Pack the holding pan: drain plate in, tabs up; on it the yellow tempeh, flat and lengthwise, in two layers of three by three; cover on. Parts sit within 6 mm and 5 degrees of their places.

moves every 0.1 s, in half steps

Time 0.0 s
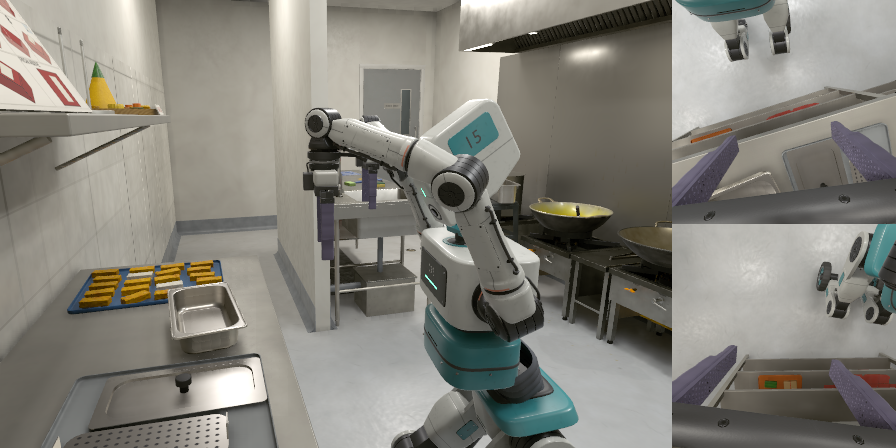C514 R532578629500600500510500401128e551535561 L499575484500600500510500401128e561534452

hold
R500496500 L500496500
R500486500e500486500 L500486500e500486500
R500474500e500472500 L500474500e500472500
R500464500e500462500 L500464500e500462500
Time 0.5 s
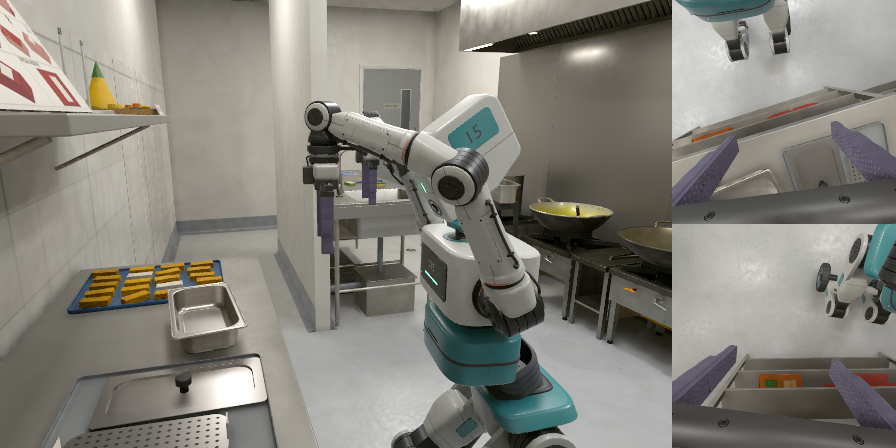C514 R532574629500600500510500401128e551532561 L499571484500600500510500401128e561531452

R500454500e500460502 L500454500e498460502
R500450500e500458502 L500450500e498460504
R500452500e500458502 L500452500e498460502
R500458500e500458500 L500458500e498460500
R500460500e500460500 L500460500e500460500
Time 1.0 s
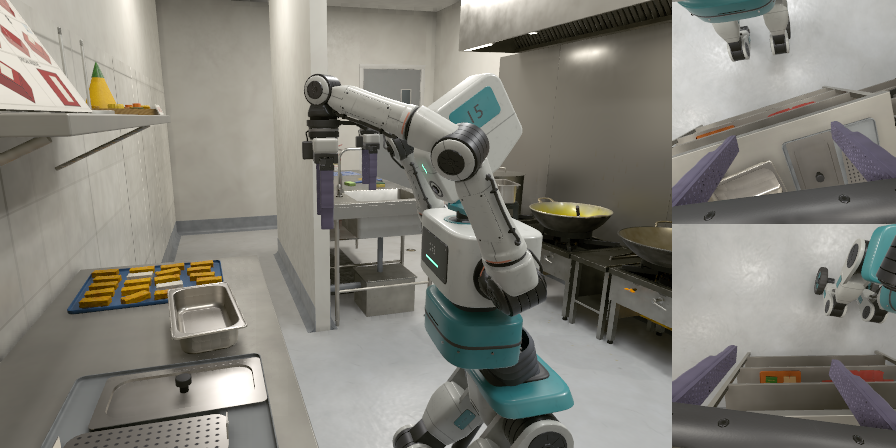C514 R532562629500600500510500401128e551521561 L499559484500600500510500401128e561520453

R500462500e500460498 L500464500e502460498
R500462500e500460498 L500462500e502458498
R500458500e500458500 L500458500e500458500
R500458500e500458500 L500458500e500458500
R500460500e500458500 L500460500e500458500
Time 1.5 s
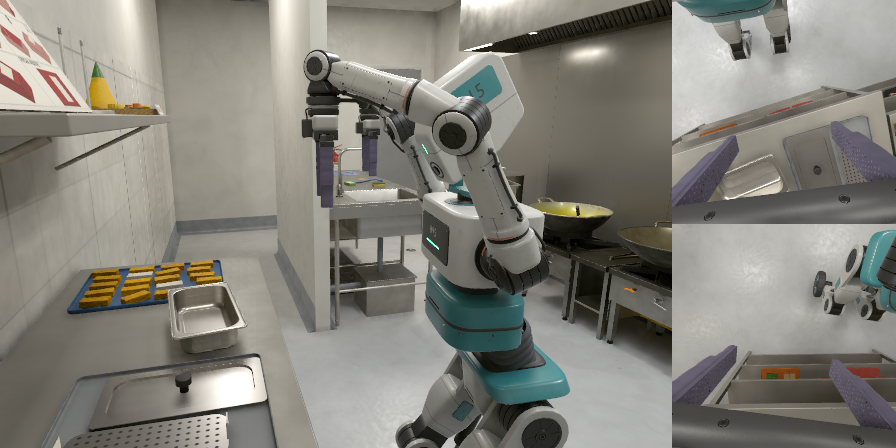C514 R532550629500600500510500401128e551510561 L499547484500600500510500401128e561508453

R500462500e500460500 L500460500e500458500
R500460500e500460500 L500460500e500460500
R500460500e500460500 L500460500e500460500
R500466500e500460498 L500466500e502460498
R500478500e500466496 L500478500e504464494
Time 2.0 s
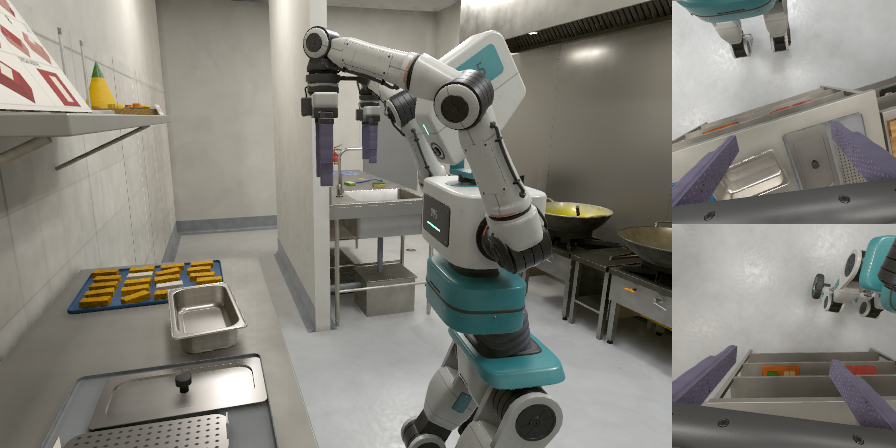C514 R532540629500600500510500401128e551498561 L499537484500600500510500401128e561497452

R500490500e498482496 L500490500e502480496
hold
hold
hold
hold
B503500498
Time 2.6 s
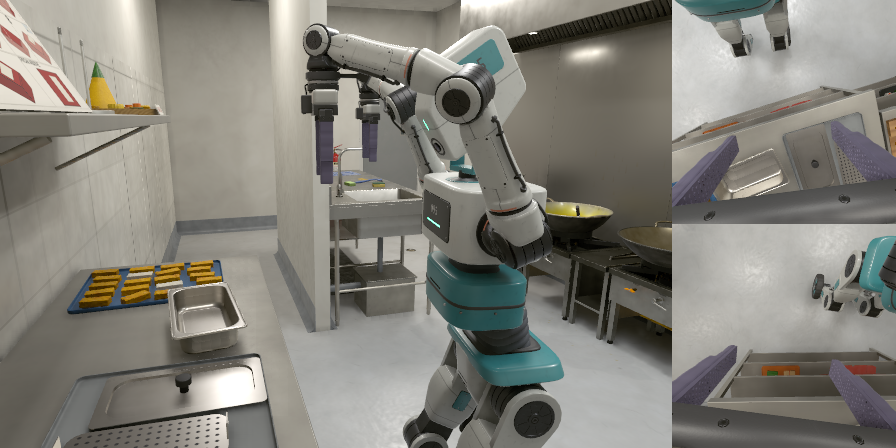C514 R532540629500600500510500401128e551496561 L499536484500600500510500401128e561495452

B513500493
B527500485
B541499478
R494502500 B552499472
L496502502 B557498469
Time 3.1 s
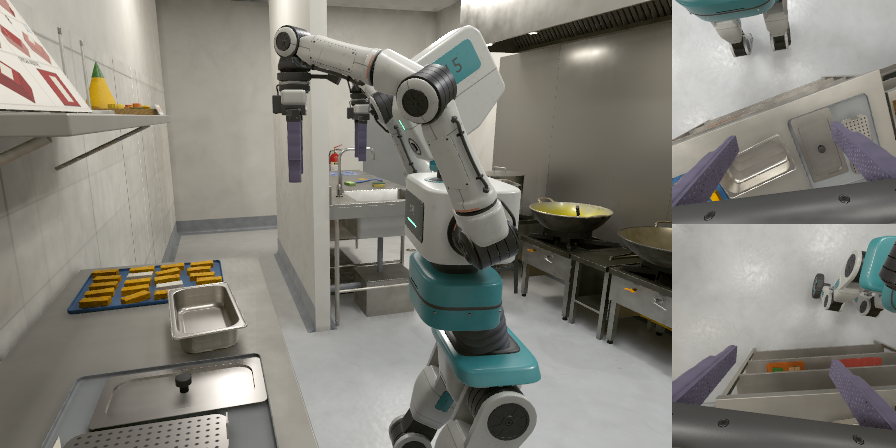C514 R525539631500600500505500400128e537496562 L484536488500600500505500400128e540495453

L498500502 B557498469
B553499471
B545499475
B533499482
L504498498 B518500490
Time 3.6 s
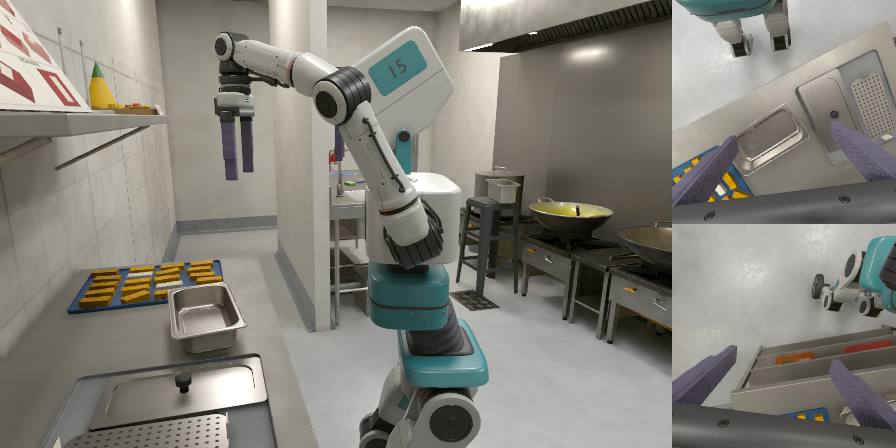C514 R507540638500600500494500400128e515496568 L450536501501600500494500400128e507495459

R504498500 B505500495
B499500492
L504498500 B498500482
R500502502 B499500470
L498500504 B500500460
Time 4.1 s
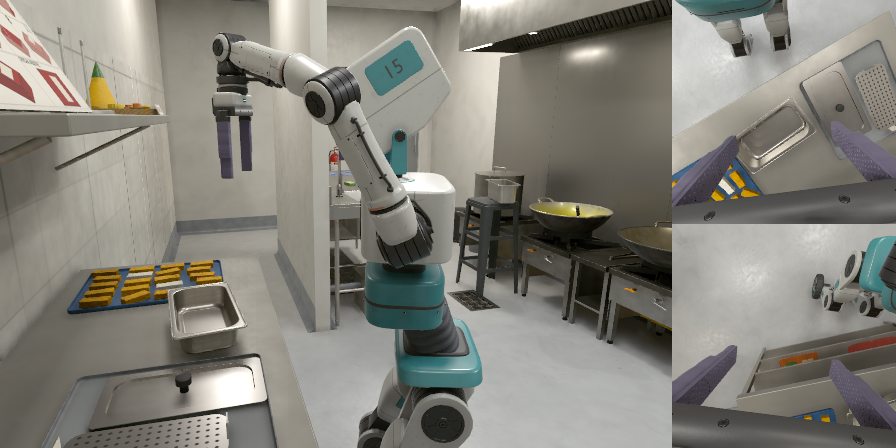C514 R513539641500600500488500401128e516496570 L448536507500600500488500401128e502495462

R502500502 B501500452
B501500444
B501500436
L500500502 B500500430
R502500500 B500500426
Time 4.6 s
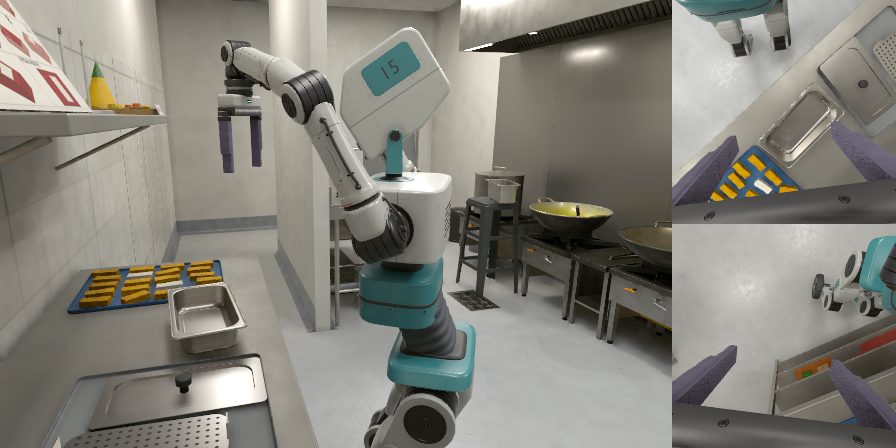C514 R540540648500600500466500406128e528496578 L447536532500600500466500406128e490495476

B500500423
B500500421
R500500500 B500500421
B500500422
L500500500 B500500425
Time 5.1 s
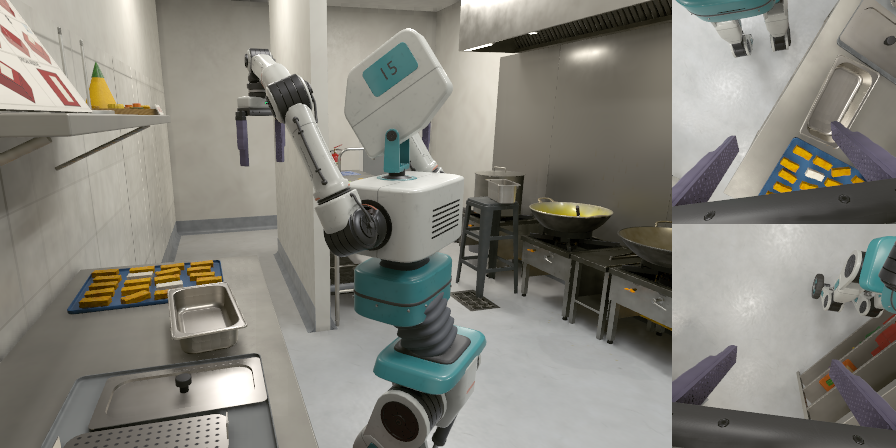C514 R579540647500600500440500420128e546496584 L455536564500600500440500420128e479495498

B500500429
B500500435
B500500441
B500500448
B500500457
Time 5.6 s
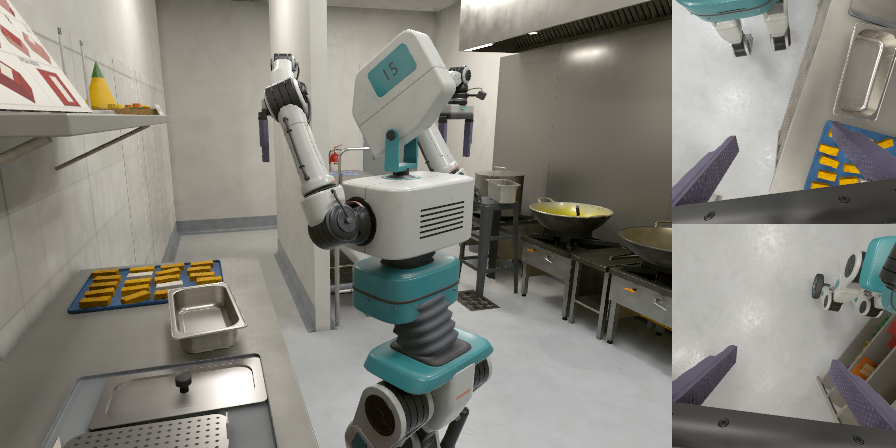C514 R608540638500600500423500437128e561496585 L468536587500600500423500437128e476495517

R498500500 L498500498 B500500467
B500500477
B500500487
R498500500 L500500498
hold
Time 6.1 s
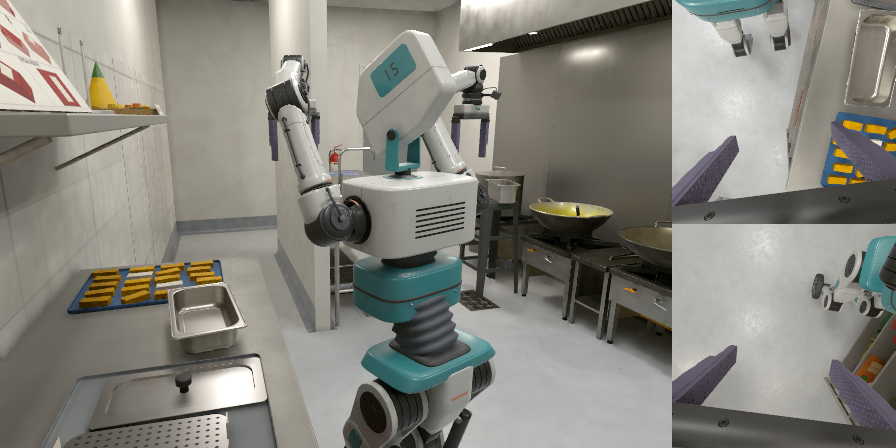C514 R617540634500600500418500443128e566496585 L473536593500600500418500443128e476495523

R498498500
hold
hold
L487518489500488500460e477504484
L472536478500474500460e454508467
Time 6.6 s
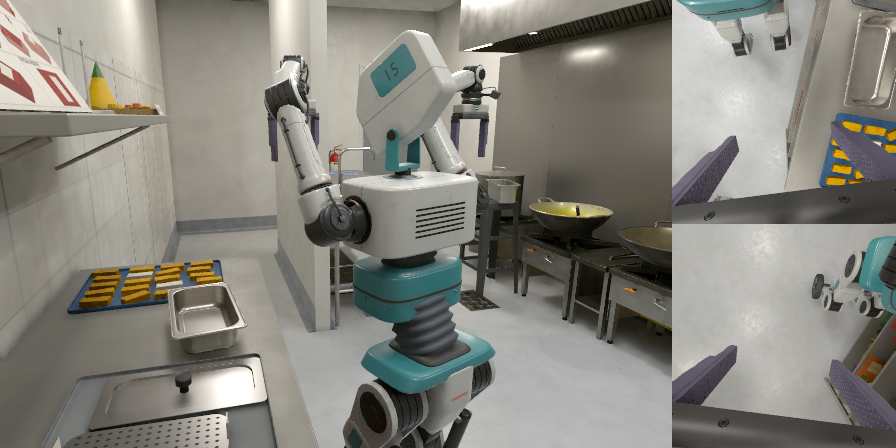C514 R617539635500600500418500443128e566496585 L472537592500600500420500440128e474495521

L462550471500466500460e441514460
L460554469500464500500e439520458
L462556467500462500460e439524460
L460556467500462500461e439530460
L459556465500462500500e441534464
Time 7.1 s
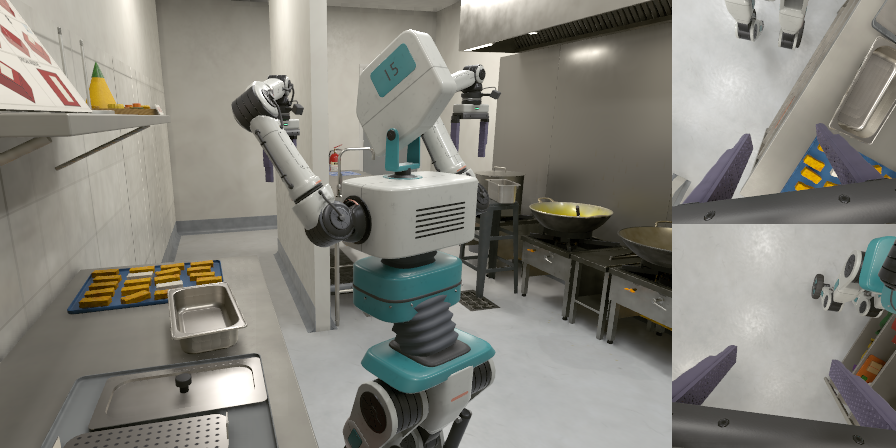C514 R617539634500600500418500443128e566496585 L462552584500600500445500416088e457501510

L460556467500462498500e443538466
L460554467500462500500e446542468
L460554467500462500500e454540467
L460556467500462500500e458542467
L460556467498462500500e464540467
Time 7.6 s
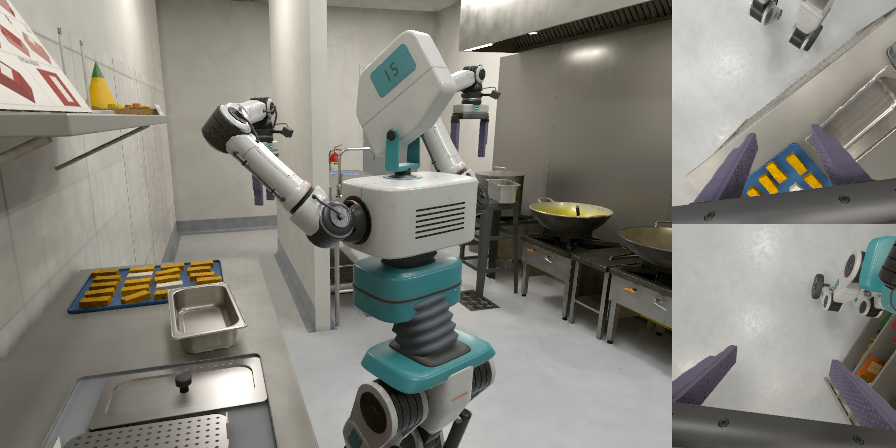C514 R616539634500600500418500443128e566496585 L451567575500600500478500402063e443512501

L458556467500462500500e468536466
L460554467500462500500e467542464
L459552465500462500500e471542464
L461552463500462500500e475544464
L463548463500462500500e477546464
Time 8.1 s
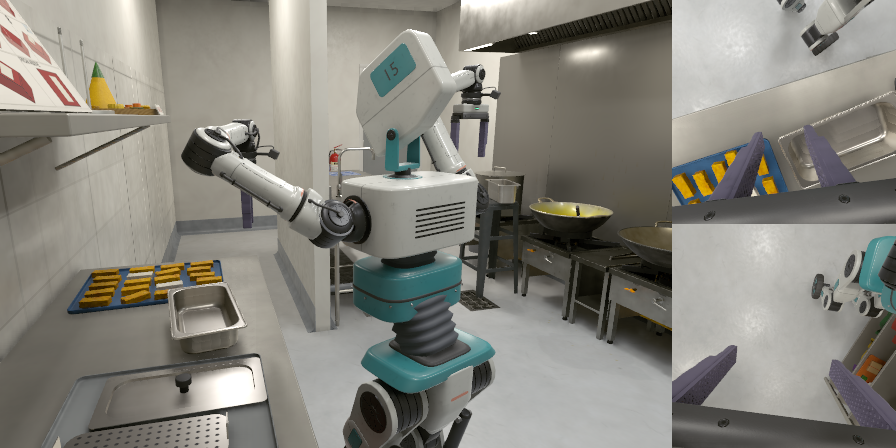C514 R616539634500600500418500443128e566496585 L439582565500600500515500401056e435523491

L463546461498462500500
L463542459498462500500
L465540458500462500500e485550459
L467538456500462500500
L467536454500462500500
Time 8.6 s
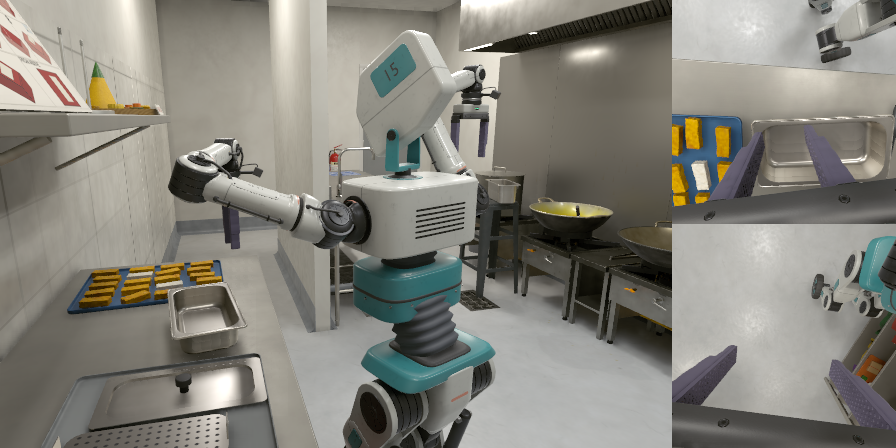C514 R616539634500600500418500443128e566496585 L430594554501600500549500413056e430536479

L468534452500462502500
L470532448498462500500e499552454
L468530444498462500500e501556456
L466530442498462500500
L469528438500462500500
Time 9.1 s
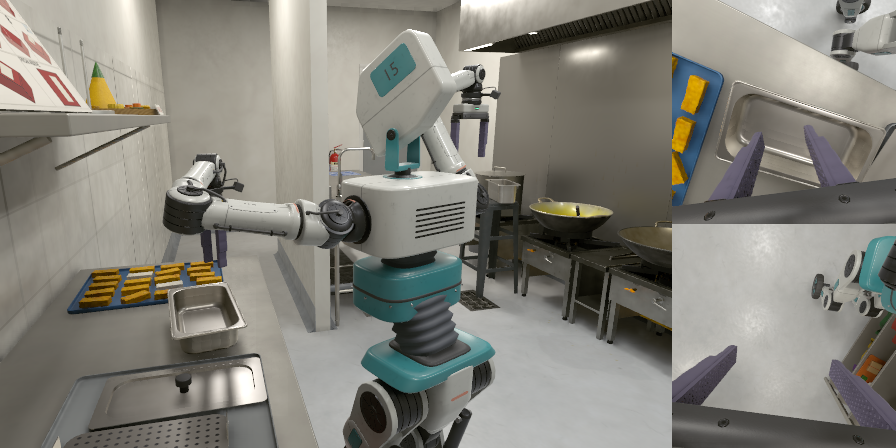C514 R616539634500600500418500443128e566496585 L421603540500600500577500437056e431550467

L471524438500462500500
L471520436500462500500
L471518434498462502500
L473516432498462502500
L475512432498462500500
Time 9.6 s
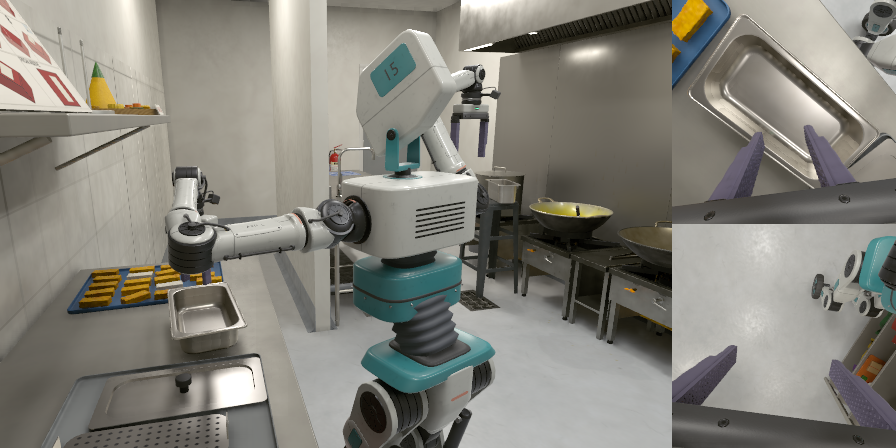C514 R616539634500600500418500443128e566496585 L413608524500600500594500465056e436566455

L475510430498462500500e526538468
L477508427498462500500e530528466
L479508427498462500500e530520468
L479508427500462500500e532514468
L479508427500462500500e534510468
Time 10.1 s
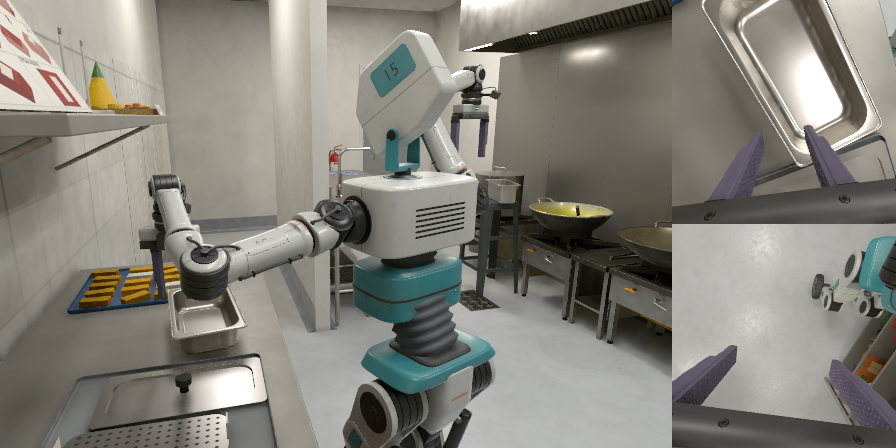C514 R616539634500600500418500443128e566496585 L406611502500600500600500505056e445574445

L481508429498462500500e534502468
L481508431498462500500e532494470
L483508431498462500500e536490467
L485506431500462500500e532484472
L485508431500462502500e532484474
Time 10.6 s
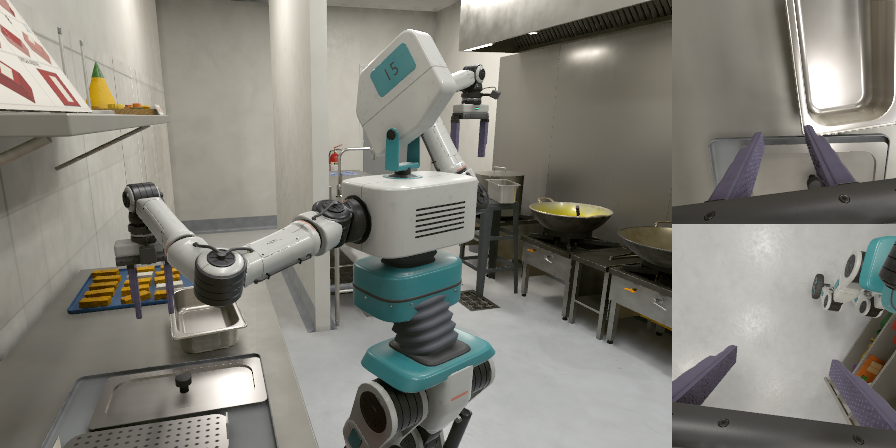C514 R616539634500600500418500443128e565496585 L401613483501600500591499541056e454573436

L485508427498462502500e534480473
L485508425498462500500e532472476
L486510423500462500500e532470478
L486510421500462500500e531466480
Re502498500 L488510421500462500500e529464484
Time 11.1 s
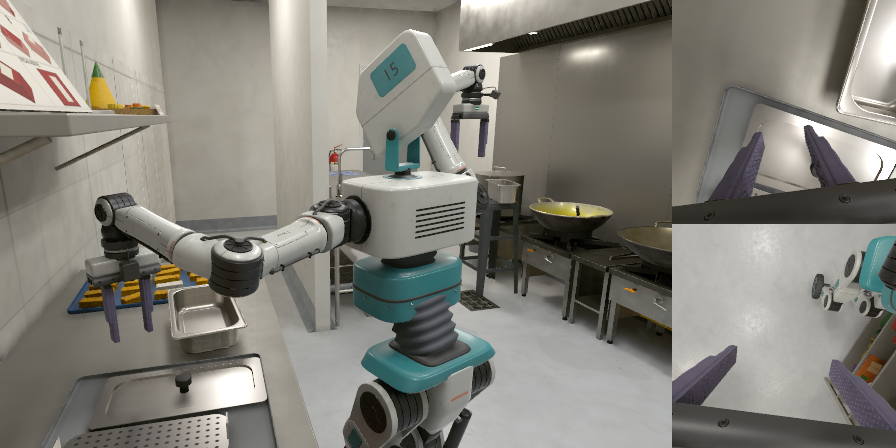C514 R616539634500600500418500443128e566496585 L397615462501600500571499571056e463565430

L488510423498462502500e527476486
L490510422498462502500
L492510422500462500500
L492512422500462500500
L493512424498462500500
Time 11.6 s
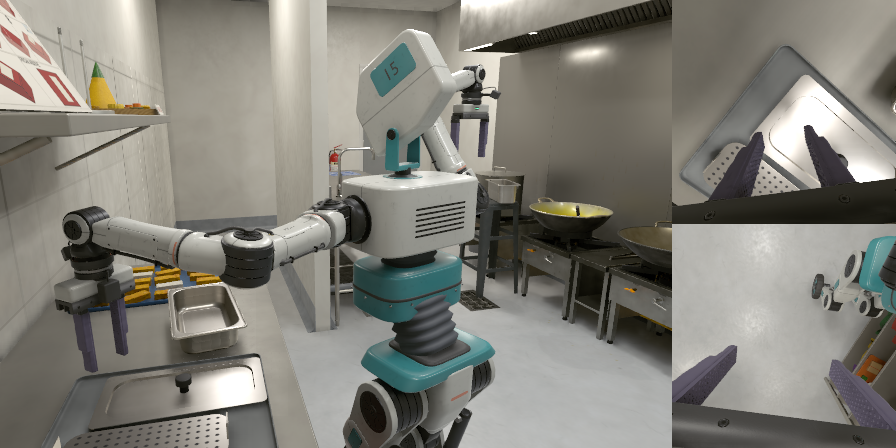C514 R616539634500600500418500443128e566496584 L395618443500600501544499590056e467562428

L495510424498462500500
L495510424500462500500
L494512422500462500500e498506502
L495512424498462500500e494506504
L495510424498462500500e488502507
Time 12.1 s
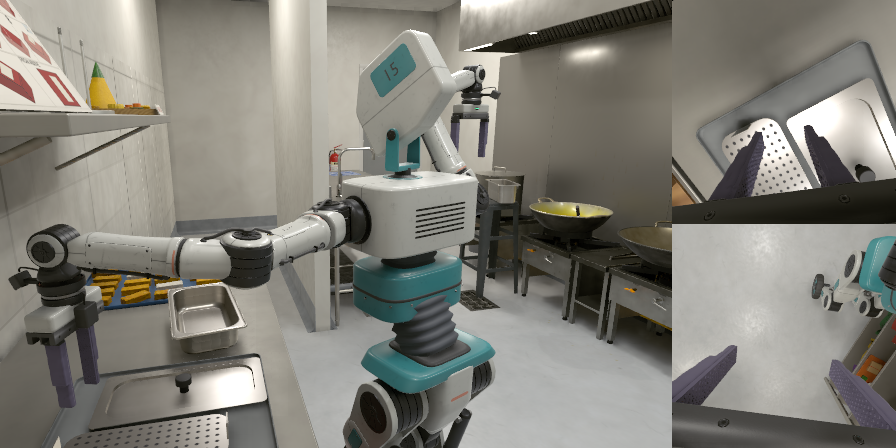C514 R616539634500600500418500443128e566496585 L393621419501600501505499600056e467562428

L495508426498462502500e484500507
L495510432498466502500
L496510442498470500500
L498504466498482500500
hold
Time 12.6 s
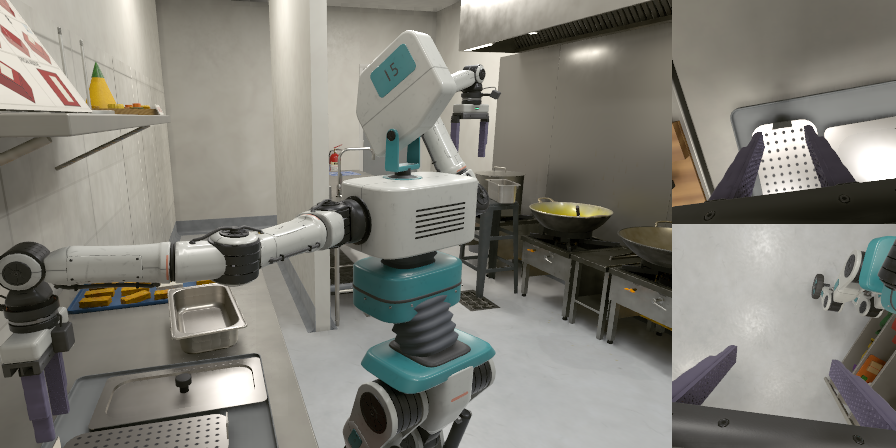C514 R616539634500600500418500443128e566496585 L392624403500600501476499597056e461562431

L500500498
hold
hold
L504504502500502500500
L510510503
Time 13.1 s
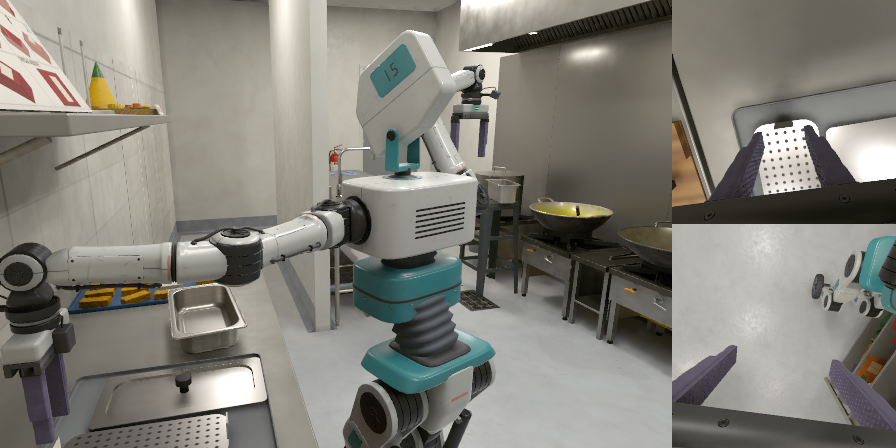C514 R616539634500600500418500443128e566496584 L392624403500600500477500597056e462562430

L508524501
L502540502
L500548500
L500548500
L500538500
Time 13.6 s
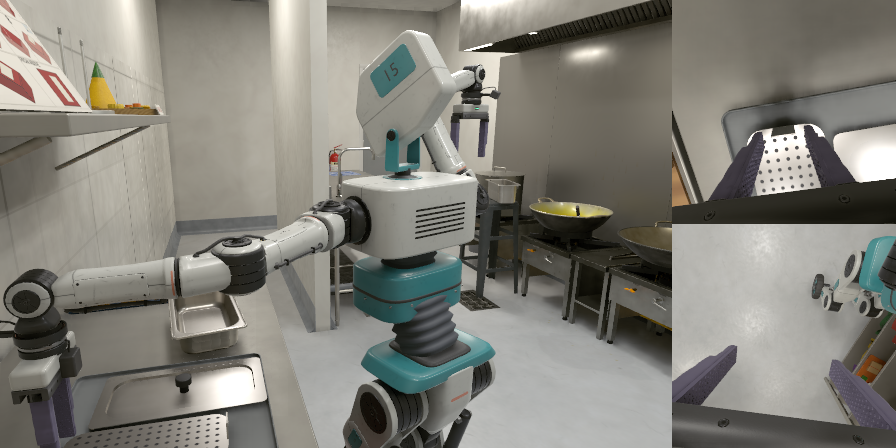C514 R616539634500600500418500443128e566496584 L393635403500600500477500597056e464566430

L500528500
L500518500
L500510500
L500506500
L500502500
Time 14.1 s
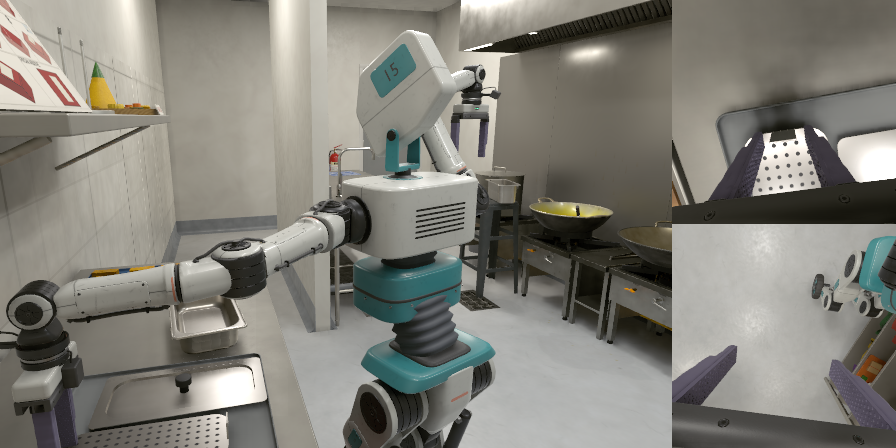C514 R617539634500600500418500443128e566496585 L393639403500600500477500597056e463567430

hold
L500502500500500500460
L500502500500500500460
L500502500500500500460
L500502500500500500460
L500502500500500500468
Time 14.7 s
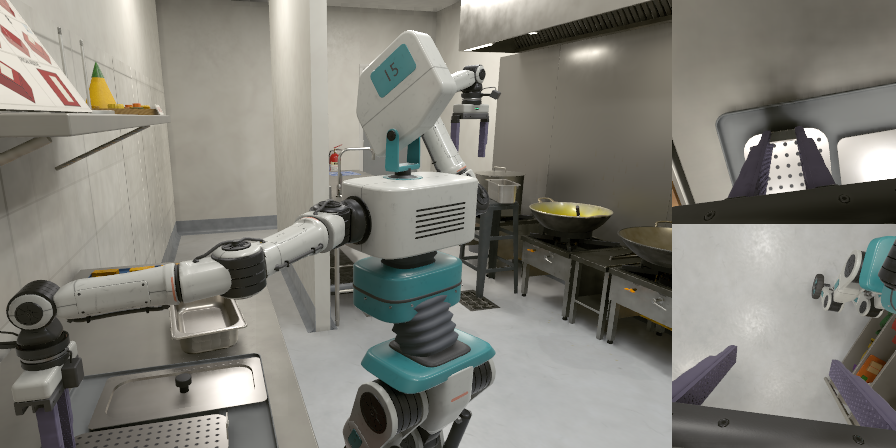C514 R617539634500600500418500443128e566496584 L393639404500600500477500597032e463567430

hold
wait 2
L500492500500500504500e508506493
L498480500499500508500
L498460498495500518500
L498442498494500525500
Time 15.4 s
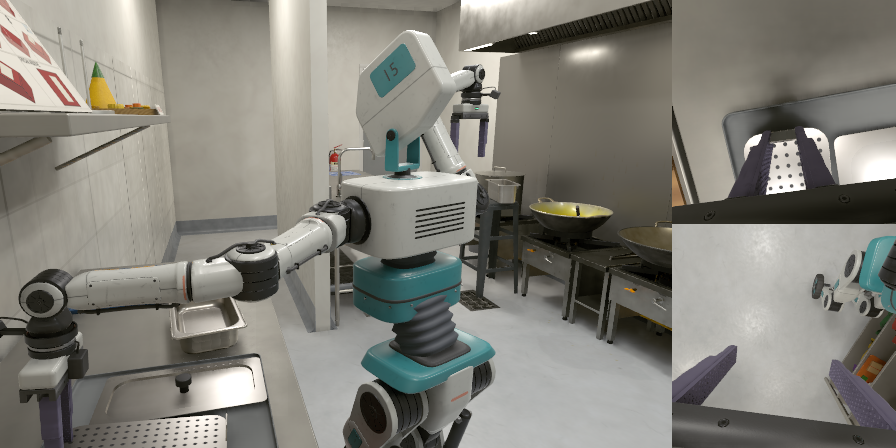C514 R616539634500600500418500443128e566496584 L393633403489599497477501597032e470567427

L496430498494500530500
L496424500494500532500e573500479
L496426500492500531500
L496432500494500529500
L496442500496500522500
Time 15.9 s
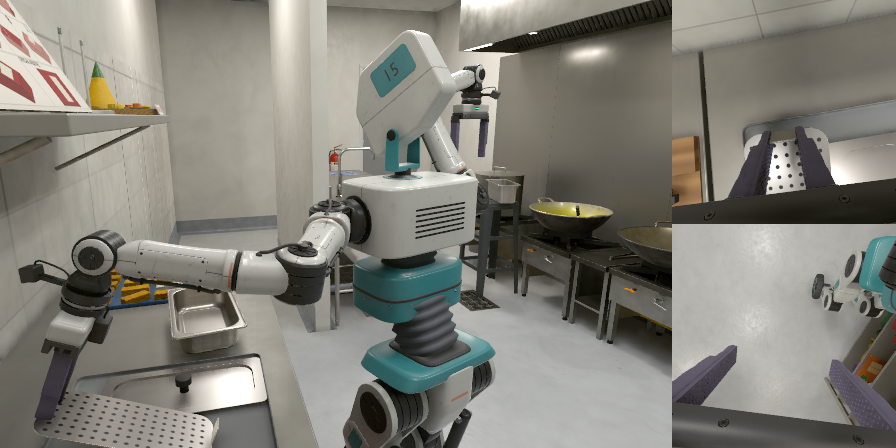C514 R616539634500600500418500443128e566496584 L391614403460591490477500597032e490566421

L498450500497500514500
L498454500498500506500
L500452500
L502446500e488484501
L500440502e488480503
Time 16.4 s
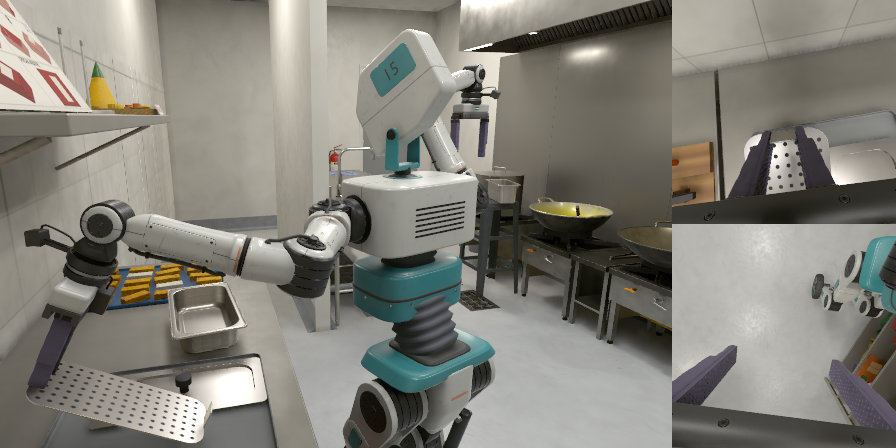C514 R616539634500600500418500443128e566496584 L391600403456589490477500597032e492563421

L500446502500500500500
L500456500
L502468500
L502480500
L500490500
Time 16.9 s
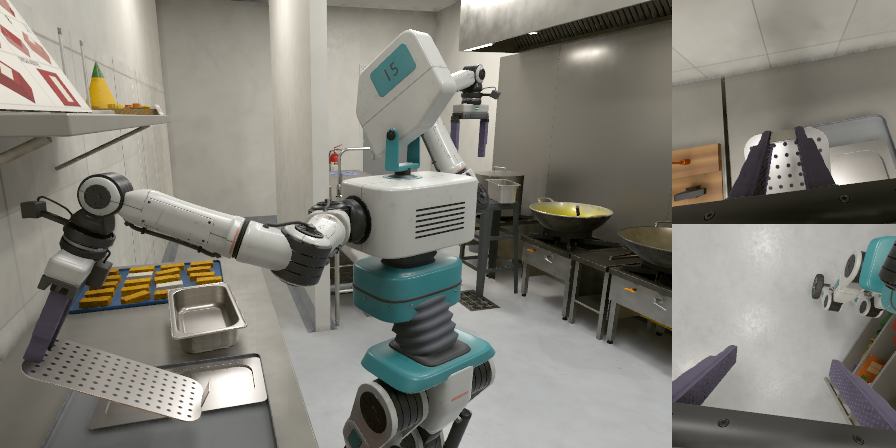C514 R616539634500600500418500443128e566496584 L391591403455589489477500597032e490558421

hold
hold
hold
L503498512502504498500
L504496528502508498500
L506496552500516498500
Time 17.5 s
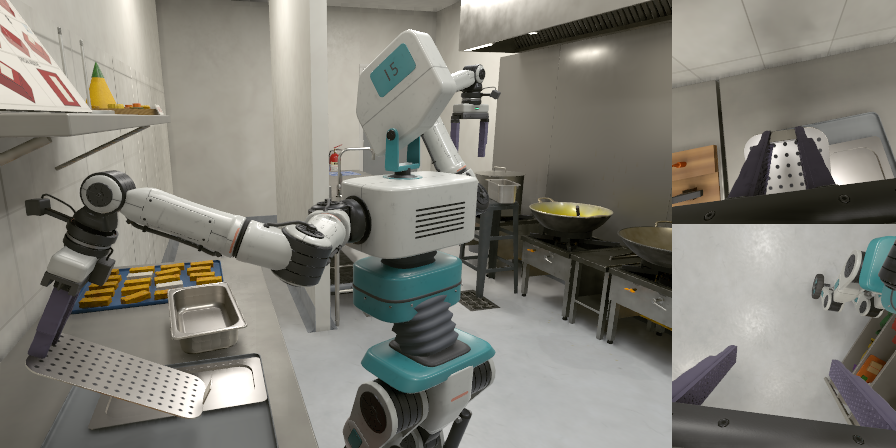C514 R616539634500600500418500443128e566496584 L391590407455589492481500598032e491558421

L507498574500524498500
L509498594502528498500e498528498
Re498502502 L510498606502532498500e488540501
L508500612502534498500e488524501
L510500612502534496500e490510501
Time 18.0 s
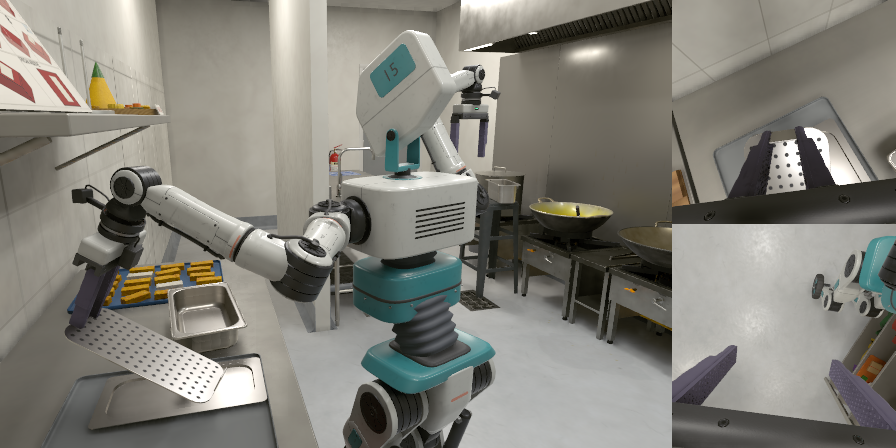C514 R616539634500600500418500443128e565497585 L394590434454589505510500600032e491564421

L510496612500534498500e480504503
L510498612500534498500e476506504
L510500612502534498500e474502504
L510500610502534498500e466502506
L510500610500536498500
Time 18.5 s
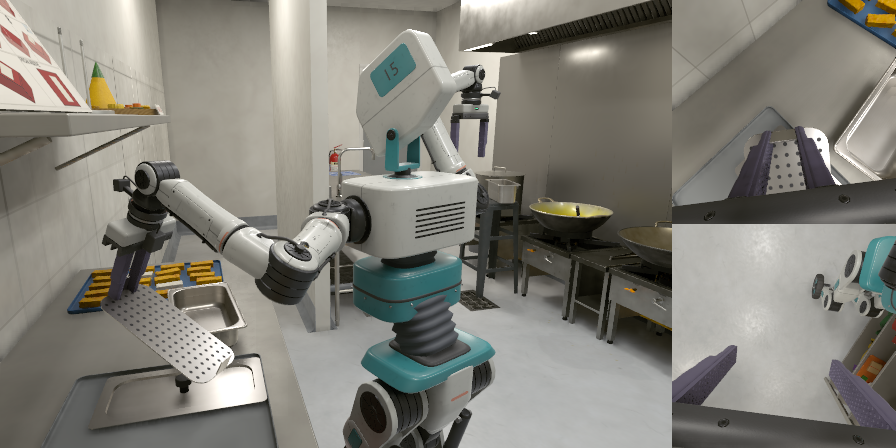C514 R616539634500600500418500443128e565496585 L396590464458589519541500591032e485566422

L510498610500536498500
L510498610500534498500
L510498612500534498500
L510500612500534498500
L510498610500534500500
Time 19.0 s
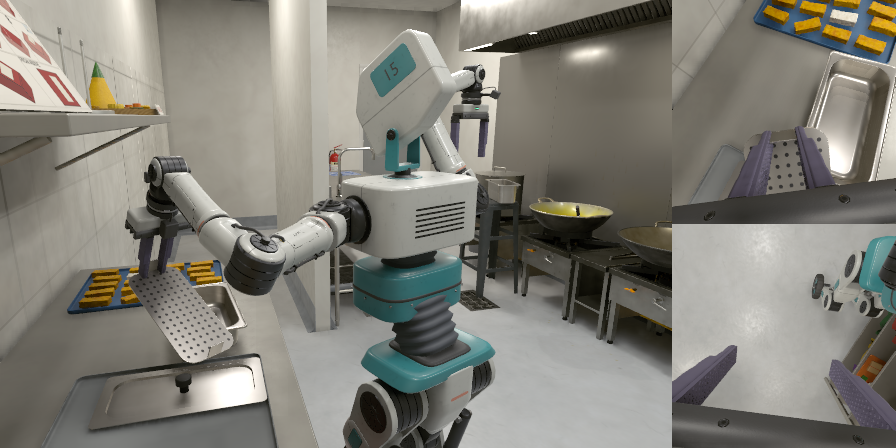C514 R616539634500600500418500443128e565496585 L399590495467589531568500573032e471563426

L510498610500534500500
L510498610500532498500
L510498610500532498500
L510500606500534500500
L509500596500530500500
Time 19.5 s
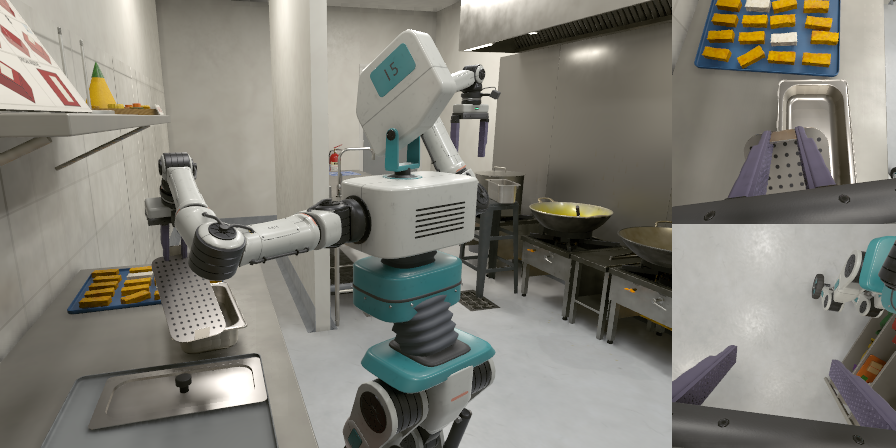C514 R616539634500600500418500443128e565496585 L402591525478589540588500548032e453561437

L508498582500524498500
L506498558500518500500
L504498534500512500500
L503498514
hold
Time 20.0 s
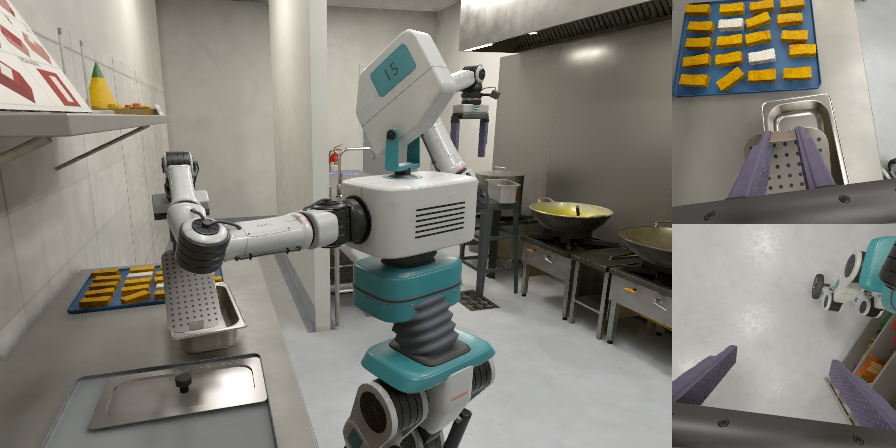C514 R616539634500600500418500443128e565496585 L403590536484589543593499538032e444561445

L500500500498500500500
hold
L500498502
L503498516
L505498536
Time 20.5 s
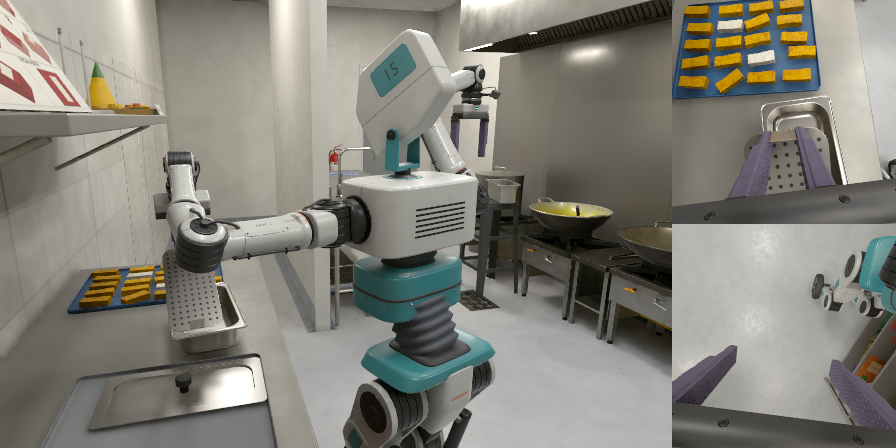C514 R616539634500600500418500443128e565496585 L403590539483589543593499538032e443561446

L507500564
L508506580498502500500
L507524566
L503546538
L501568514
